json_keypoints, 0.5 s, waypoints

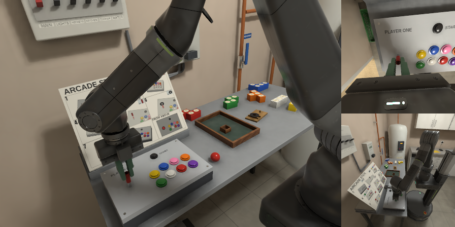R 419 374 909, 0 0 -100, 0 -100 0, 12. Base. Camera -24 470 1305, 77 -45 -46, -54 -84 -9
{"arm": {"points": [419.5, 374.1, 1029.2, 419.4, 390.1, 909.2, 419.4, 357.7, 909.2]}, "base": [0.0, 0.0, 0.000]}

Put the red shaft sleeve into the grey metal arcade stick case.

{"arm": {"points": [419.5, 373.9, 1009.3, 419.6, 384.0, 889.3, 419.6, 363.7, 889.3]}, "base": [0.0, 0.1, 0.000]}
